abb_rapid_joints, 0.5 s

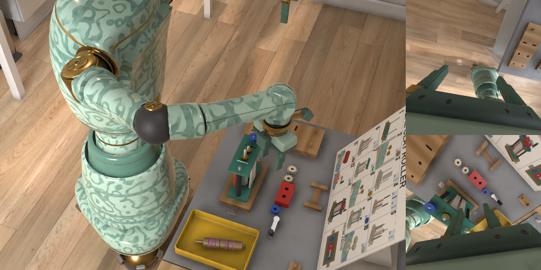R joints 121 32 -109 79 -106 103 -46, 592 -211 172, -1 -2 -100, 83 -55 0, 44. L joints 137 54 -107 101 153 -121 86, 489 296 270, 0 0 -100, 0 -100 0, 110. Torso joints 240. Base. Camera 769 -1088 1280, -25 61 -75, 93 37 -2
T_ROB_R: MoveAbsJ [120.8,32.0,-109.0,78.5,-105.5,103.3,-45.7], vmax, fine, tool0;
T_ROB_R: g_MoveTo 44.0;
T_ROB_L: MoveAbsJ [137.3,54.2,-107.1,100.9,153.1,-120.6,86.4], vmax, fine, tool0;
T_ROB_L: g_MoveTo 110.0;
Set_torso [240.1];
Set_base [0.0,0.0,0.0];

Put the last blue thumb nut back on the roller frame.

T_ROB_R: MoveAbsJ [111.2,30.3,-111.9,67.1,-104.4,93.3,-83.1], vmax, fine, tool0;
Set_base [0.2,-0.1,0.0];
